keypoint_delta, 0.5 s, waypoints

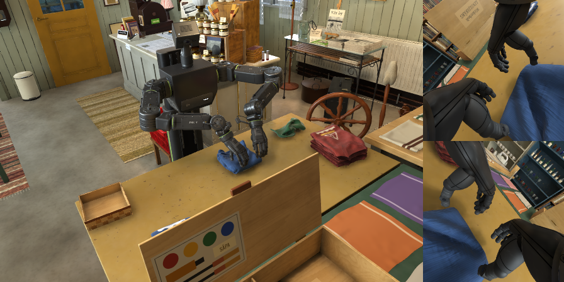R 60 821 1176, -2 100 1, 82 2 -57, 54, tips 13 6 104, 18 72 105, 3 73 105, -11 73 102, -23 76 91. L 147 820 1238, 0 100 2, -15 -2 99, 54, tips 12 -6 104, 18 -73 105, 3 -72 105, -10 -73 102, -23 -75 92. Base. Camera 888, -4 52 86, 100 8 0

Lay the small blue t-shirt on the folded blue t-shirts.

R502543497492499506499502501t500500500i500500500m500500500r500500500l500500500 L497544497500497502500501511t500500500i500500500m500500500r500500500l500500500 B500500500
